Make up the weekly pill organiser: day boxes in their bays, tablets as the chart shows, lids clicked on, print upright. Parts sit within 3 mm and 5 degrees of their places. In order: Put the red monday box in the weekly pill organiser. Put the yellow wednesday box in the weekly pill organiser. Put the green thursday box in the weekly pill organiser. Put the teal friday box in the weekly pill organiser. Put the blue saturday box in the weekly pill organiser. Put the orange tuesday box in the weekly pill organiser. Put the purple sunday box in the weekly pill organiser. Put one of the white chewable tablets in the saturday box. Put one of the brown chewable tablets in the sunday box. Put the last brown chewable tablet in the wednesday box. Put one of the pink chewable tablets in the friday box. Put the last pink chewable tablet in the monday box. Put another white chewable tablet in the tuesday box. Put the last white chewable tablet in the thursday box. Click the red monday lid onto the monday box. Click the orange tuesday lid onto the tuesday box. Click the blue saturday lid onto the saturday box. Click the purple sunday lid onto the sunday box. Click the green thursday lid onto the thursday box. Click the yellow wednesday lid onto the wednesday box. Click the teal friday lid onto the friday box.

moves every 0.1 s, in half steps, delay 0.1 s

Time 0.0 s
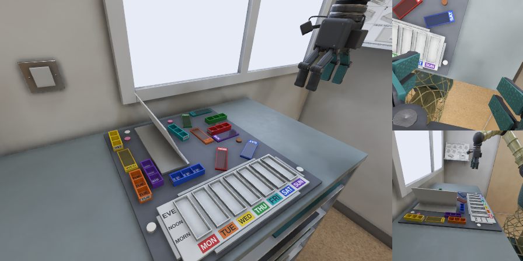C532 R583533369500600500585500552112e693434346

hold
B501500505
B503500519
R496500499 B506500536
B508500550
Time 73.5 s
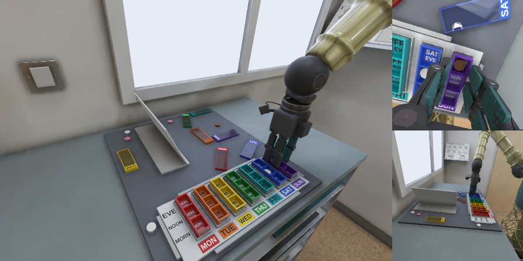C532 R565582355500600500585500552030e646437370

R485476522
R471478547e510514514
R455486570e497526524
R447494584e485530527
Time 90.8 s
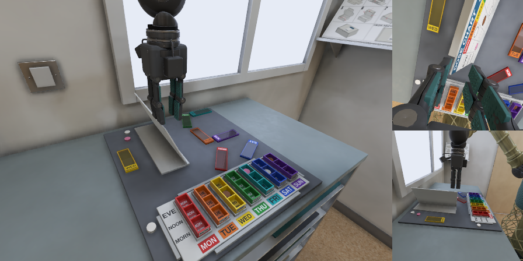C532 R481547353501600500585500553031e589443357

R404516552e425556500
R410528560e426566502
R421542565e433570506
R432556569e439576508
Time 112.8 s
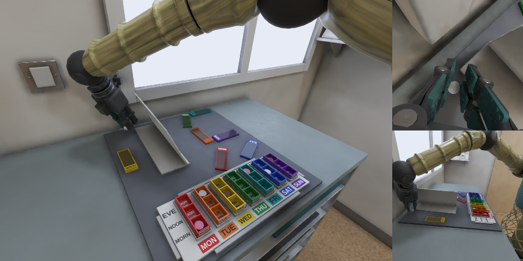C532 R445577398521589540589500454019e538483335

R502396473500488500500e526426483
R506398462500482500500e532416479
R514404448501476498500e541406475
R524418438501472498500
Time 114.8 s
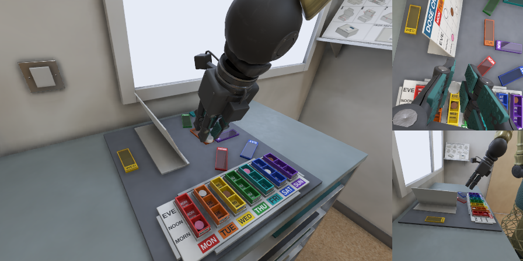C532 R516552337480589542591501542019e603408305

R587552464499486497500e503486444
R580560466500488500500e480492423
R565566472501490498500e460506446
R553570479499492497500e462518515
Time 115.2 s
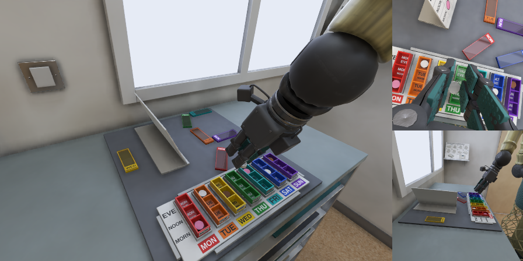C532 R531563330477589540587500550019e602406294

R535568488498494499500e468526576
R518562495e466532584
R505540497e471526558
R499516496
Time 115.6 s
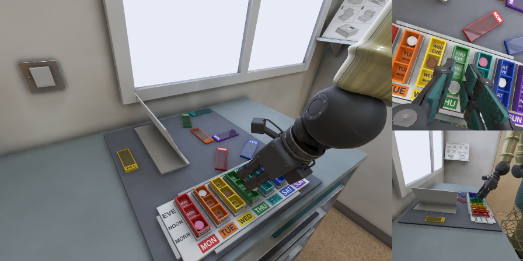C532 R537577328476589538585501553019e593413306

hold
hold
hold
hold
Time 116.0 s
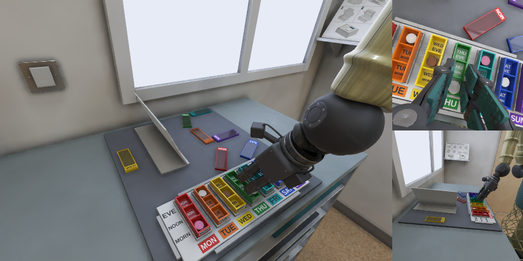C532 R538577328476589539585500553019e592413307

R500506500500500500509
R500512500
R500510500
R500504500
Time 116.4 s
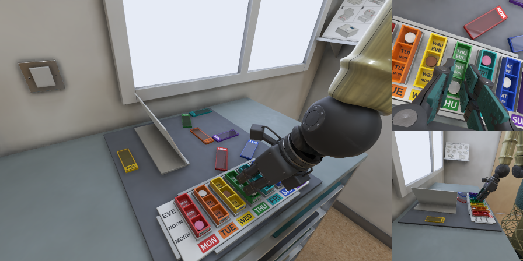C532 R537579328476589539585500553019e591414309

hold
hold
hold
hold
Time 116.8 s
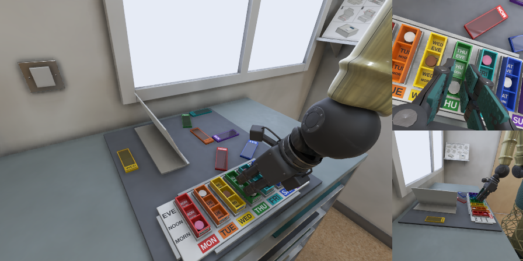C532 R537579328476589539585500553019e591414310

hold
R501500498500500500511
hold
R500500500
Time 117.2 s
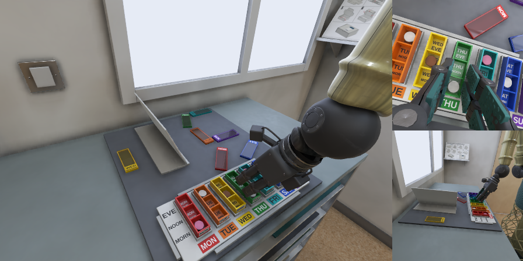C532 R538579328476589538585500553031e591414310

hold
hold
hold
R498488506501490498516
R494480513501474498500
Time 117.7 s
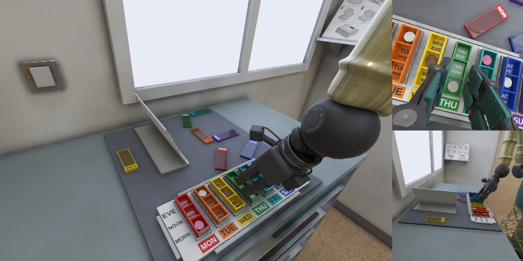C532 R537578328475589538583500555037e592414309

R491480522500454500500e553494552
R490488532498438499500e563500579
R488492538494430494500e548498548
R487494536492428487500e515494498
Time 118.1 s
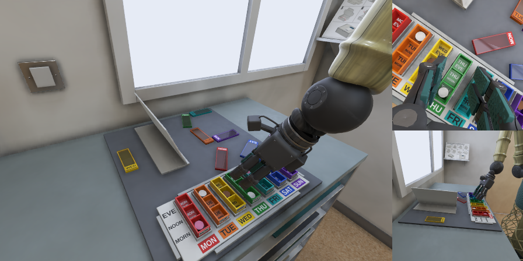C532 R535576335464590522553500585047e603413320

R486494531495426482500
R488498532496426480500
R489500536498428479500e444510457
R491504537500430479500e427516446
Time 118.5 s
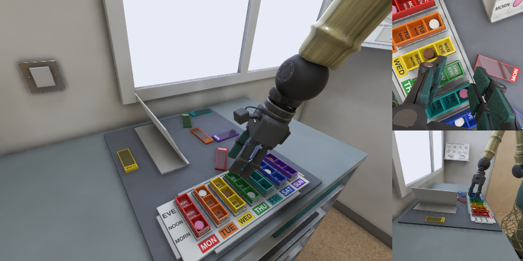C532 R533575342471596500500500600047e596413313

R487502534504428480500e418522441
R485502533506426481500e424526455
R487506536510428482500e428530461
R490508539512428483500e441528473
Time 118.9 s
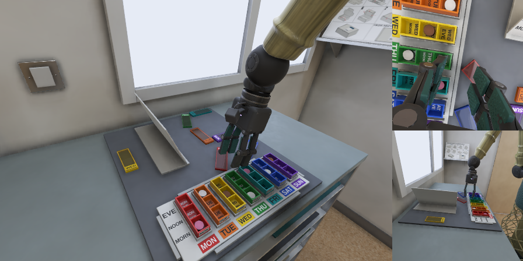C532 R530576350488599493447500585047e580419303

R491508537516428484500e444528470
R489510536517428486500e450528474
R487516536511428493500e461526492
R487520536505430497500e469524511
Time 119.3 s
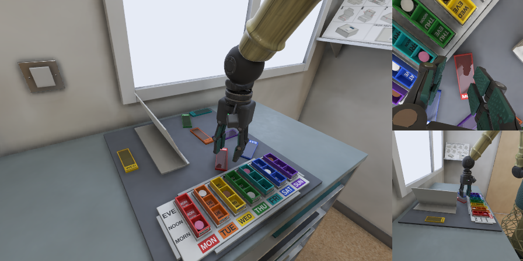C532 R528578358500600499410500544047e570425300

R491526529502448501500e482520524
R495526517500466500500e487518523
R498516506500482500500e490510512
hold
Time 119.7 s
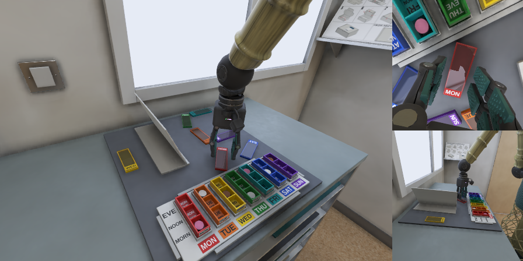C532 R527583363501600500401501517047e566428304

hold
R500500500
hold
hold
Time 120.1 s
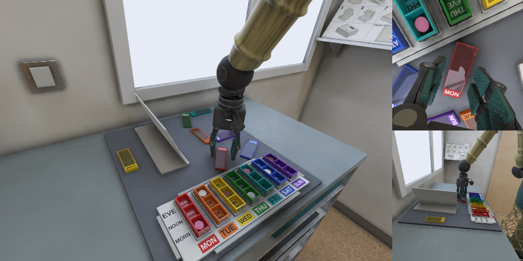C532 R526583363500600500401500516047e566428304

R498510499
R497522501
R497524501
R499520502
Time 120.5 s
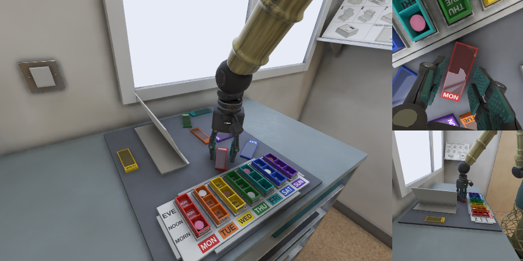C532 R526587363500600500401500516047e564430306

hold
hold
hold
R501500498500500500482
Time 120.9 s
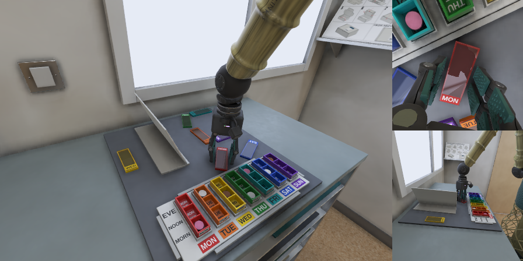C532 R526588363500600500401500516047e563431307

hold
hold
hold
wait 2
R499480497501502503500
